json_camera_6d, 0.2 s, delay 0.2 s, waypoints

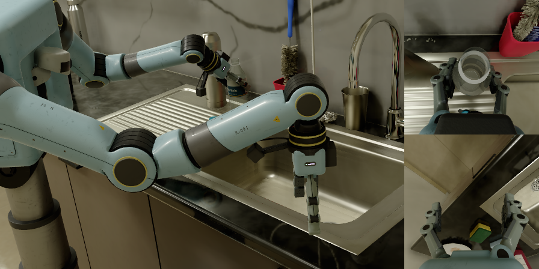R 197 145 1030, 11 91 41, 5 -42 91, 104. L 120 -156 1785, 63 40 66, 62 26 -74, 56. Camera 698, -11 -91 -41
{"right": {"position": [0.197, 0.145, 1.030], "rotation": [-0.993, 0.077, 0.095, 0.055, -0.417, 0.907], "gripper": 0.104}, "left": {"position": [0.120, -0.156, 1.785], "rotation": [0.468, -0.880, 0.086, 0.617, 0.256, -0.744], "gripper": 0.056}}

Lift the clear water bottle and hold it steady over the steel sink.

{"right": {"position": [0.195, 0.124, 1.020], "rotation": [-0.992, 0.077, 0.095, 0.055, -0.418, 0.907], "gripper": 0.104}, "left": {"position": [0.117, -0.177, 1.775], "rotation": [0.470, -0.878, 0.086, 0.617, 0.258, -0.743], "gripper": 0.054}}
